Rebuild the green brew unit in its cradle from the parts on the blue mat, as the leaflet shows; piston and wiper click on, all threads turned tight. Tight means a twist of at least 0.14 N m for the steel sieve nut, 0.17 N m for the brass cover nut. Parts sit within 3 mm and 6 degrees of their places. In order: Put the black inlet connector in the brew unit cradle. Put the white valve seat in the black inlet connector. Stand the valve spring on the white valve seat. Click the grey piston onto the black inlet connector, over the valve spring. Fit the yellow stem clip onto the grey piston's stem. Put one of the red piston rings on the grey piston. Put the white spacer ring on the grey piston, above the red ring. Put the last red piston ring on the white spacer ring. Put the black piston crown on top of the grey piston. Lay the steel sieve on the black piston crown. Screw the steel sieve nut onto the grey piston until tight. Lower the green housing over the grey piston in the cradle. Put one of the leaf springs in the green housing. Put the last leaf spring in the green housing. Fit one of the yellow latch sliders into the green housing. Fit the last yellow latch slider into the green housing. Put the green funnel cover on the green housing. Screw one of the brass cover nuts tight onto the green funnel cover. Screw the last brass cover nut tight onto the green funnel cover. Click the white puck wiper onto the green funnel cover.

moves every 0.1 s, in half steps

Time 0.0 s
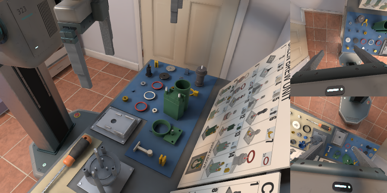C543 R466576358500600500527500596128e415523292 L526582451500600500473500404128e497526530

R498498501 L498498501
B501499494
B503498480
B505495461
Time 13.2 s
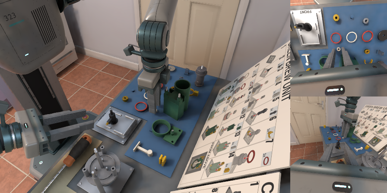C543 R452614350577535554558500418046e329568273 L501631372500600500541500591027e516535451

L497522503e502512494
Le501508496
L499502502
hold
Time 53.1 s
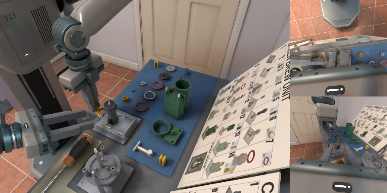C543 R452614349577535554558500418046e329568273 L450625369500600500549500587011e504528428

hold
L499500504
hold
hold
hold
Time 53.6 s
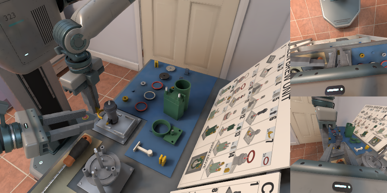C543 R452614349577535554558500418046e329568273 L450626369500600500549500587011e504529428

L509506498
L517514492
L522518489
L522514489
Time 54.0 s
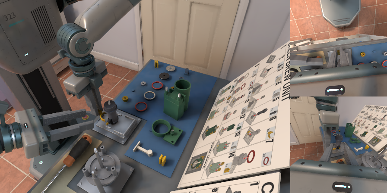C543 R452614349577535554558500418046e329568273 L452628368500600500549500587011e505531428

L519506491
L519502491
L519498491
L519498491
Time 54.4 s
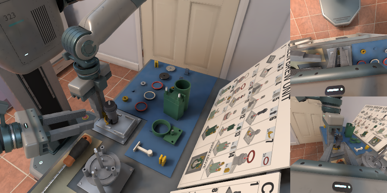C543 R452614350577535554558500418046e329568273 L456629366500600500549500587011e506532429

L519498491
L517498492
L512498495
hold
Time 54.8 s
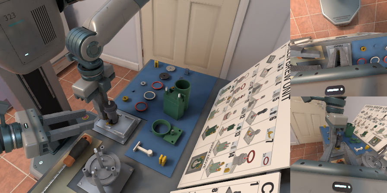C543 R452614349577535554558500418046e329568273 L459629364500600500549500587011e506533429

hold
hold
L499498502500500500510
L499498502500500500508
hold
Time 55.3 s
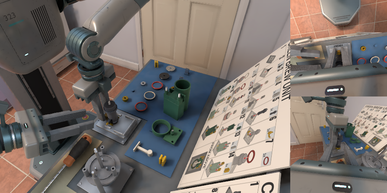C543 R452614349577535554558500418046e329568273 L459629364500600500549500587019e506533429

hold
L499496502
L499476502
L499450502
L499414502
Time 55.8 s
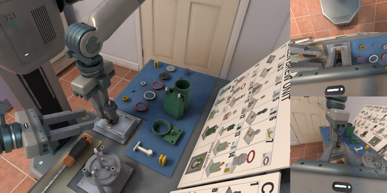C543 R452614349577535554558500418046e329568273 L459625364500600500549500587019e506531430

L501388504500502500500
L511378507500516500500
L522386512501534498537
L538428519500558500500
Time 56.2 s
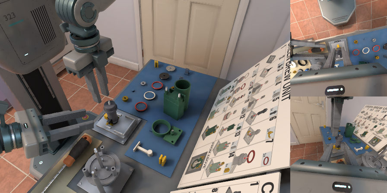C543 R452614350577534554558500418046e329568273 L460608365500600499556500583024e505522435

L553470525500578500500
L563510528502592501500e536540543
L567528529500596500500
L565534528501598498500
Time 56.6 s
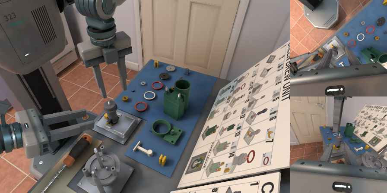C543 R452614350577535554558500418046e329568273 L470606368500600500588500548056e510526443

L565536528501598498500
L565536528501598498500
L567540529500598500500
L563552526500596500500
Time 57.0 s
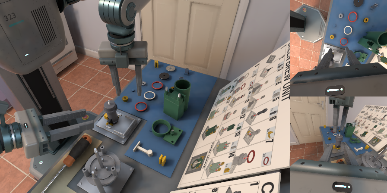C543 R452614350577535554558500418046e329568273 L482613373500600500599500487056e516535450

L558564524500588500500e523556535
L542570520501564498500
L525564513501540498500
L511542507
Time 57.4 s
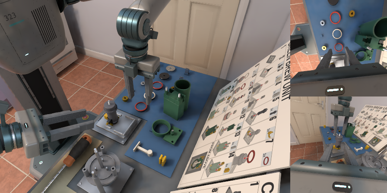C543 R452614350577535554558500418046e329568273 L489624376500600500588500453056e519544455

hold
L501504502498502499500
hold
hold
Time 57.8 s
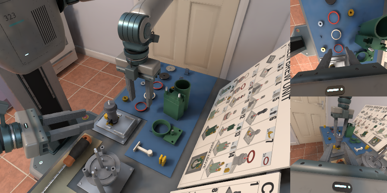C543 R452614350577535554558500418046e329568273 L490626376500600500587500451056e519545455

hold
L499516504
L499530504
L498540506
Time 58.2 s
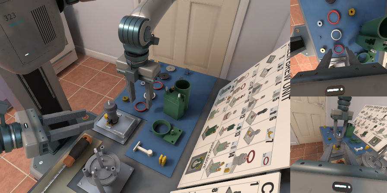C543 R452614350577535554558500418046e329568273 L490629376500600500587500451056e519547455

L499534504
L499522504
hold
L499502502
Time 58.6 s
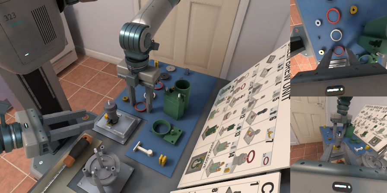C543 R452614350577535554558500418046e329568273 L489633377500600500587500451056e520550455

hold
L499498502500500500482
hold
hold
hold
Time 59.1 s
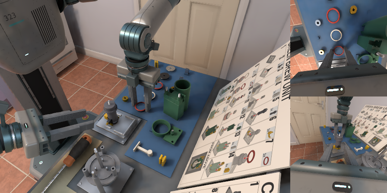C543 R452614350577535554558500418046e329568273 L489633377500600500587500451044e520550455

L499486502
L499464502500500500490
L492438498
L478416490
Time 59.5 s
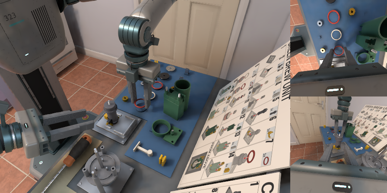C543 R452614350577535554558500418046e329568273 L489627376500600500587500451043e519547455

L459408474
L442410461
L430418452e466444435
L423422450
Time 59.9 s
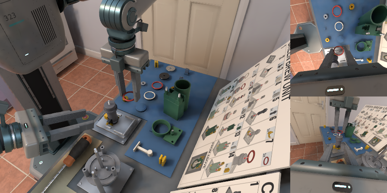C543 R452614350577535554558500418046e329568273 L480612369500600500587500451043e516538448

L423430448
L423448450
L436476460
L457508474
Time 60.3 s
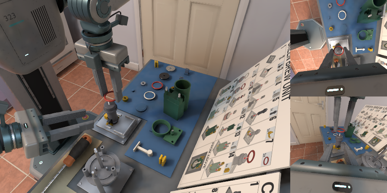C543 R452614349577534554558500418046e329568273 L468605361500600500587500451043e509531436

L480524488
L494522498
hold
hold
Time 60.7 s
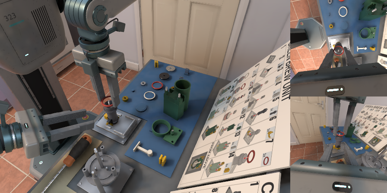C543 R452614350577535554558500418046e329568273 L467608360500600500587500451043e509533434

hold
L498506501
L497514503
L499522504
L499524504
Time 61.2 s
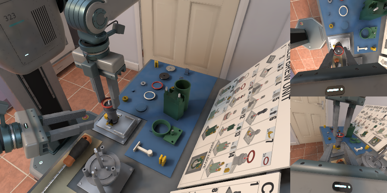C543 R452614349577535554558500418046e329568273 L466610360500600500587500451043e509534433

L499524502
L499522502
L499516502
hold
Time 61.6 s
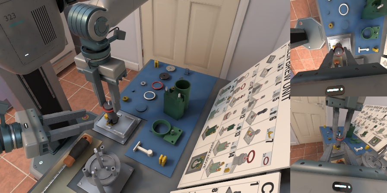C543 R452614349577535554558500418046e329568273 L467614360500600500587500451043e509537433

hold
L499500504
hold
hold
L499500504500500500510
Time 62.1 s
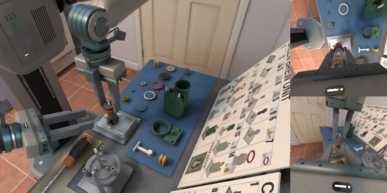C543 R452614350577535554558500418046e329568273 L467614360500600500587500451043e509537433

hold
hold
hold
L499486502
L499464502
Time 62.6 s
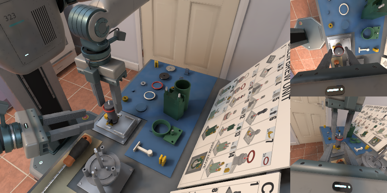C543 R452614350577535554558500418046e329568273 L466614360500600500587500451053e509537433

L514456516
L538472542
L564500568
L583524583e546520598
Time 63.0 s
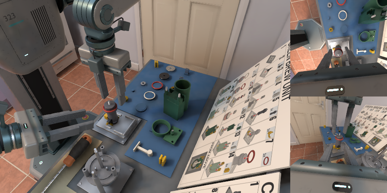C543 R452614349577534554558500418046e329568273 L470609363500600500587500451053e512535440

L591536591e545528606
L593542592e541528609
L591544591
L588546588
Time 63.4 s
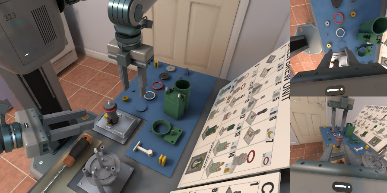C543 R452614350577535554558500418046e329568273 L487616380500600499587500451053e519539458

L572548576
L550552553
L527546530
hold
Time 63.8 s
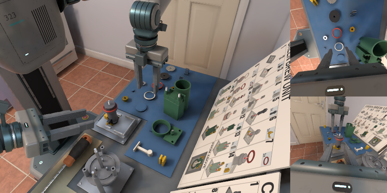C543 R452614350577535554558500418046e329568273 L496624389500600500587500451053e522546470

hold
hold
hold
L499514502
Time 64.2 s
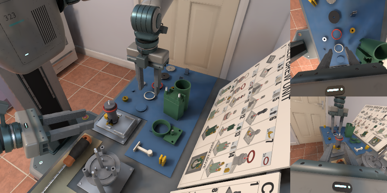C543 R452614350577535554558500418046e329568273 L497626390500600500587500451053e522546471

L501528502
L501538502
L501534502
L499522504
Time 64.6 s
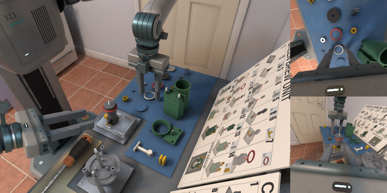C543 R452614350577535554558500418046e329568273 L497632390500600500587500451053e522550470

hold
hold
hold
L499498502500500500482
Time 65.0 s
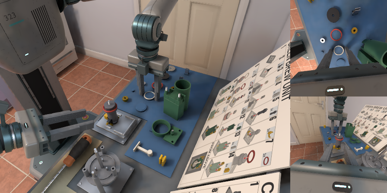C543 R452614350577535554558500418046e329568273 L497633390500600500587500451050e523551470

hold
hold
hold
L499494502
L499476502498500499490
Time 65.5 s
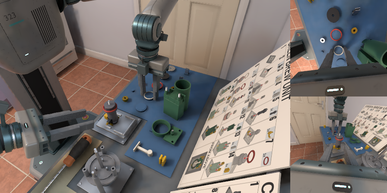C543 R452614350577535554558500418046e329568273 L497633390500600500587500451042e522551470

L496452499
L480434484e491456479
L458426466
L439428444
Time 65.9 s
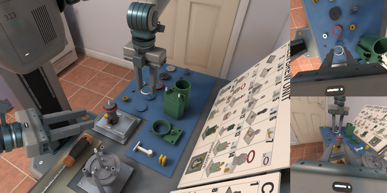C543 R452614350577535554558500418046e329568273 L495624388500600499587499451042e522545468

L427432432502500501500
L424434429
L422434429
L420434428
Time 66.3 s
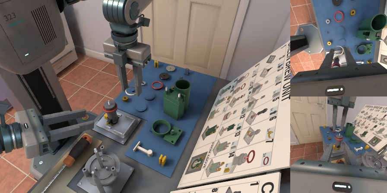C543 R452614349577535554558500418046e329568273 L481611374500600500587500451042e517537453

L420438428
L424454429e456466413
L429474435
L448504455
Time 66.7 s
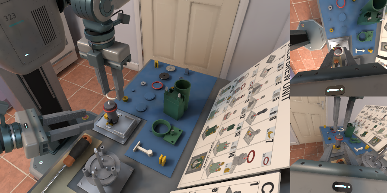C543 R452614349577535554558500418046e329568273 L469604362500600501587500451042e510531438

L470524475
L489528493
hold
hold
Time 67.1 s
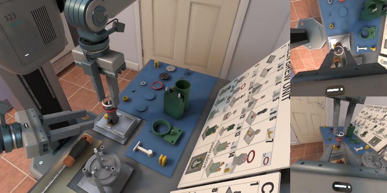C543 R452614350577535554558500418046e329568273 L467608360500600500587500451042e508533434

L498498501
hold
hold
L499504502
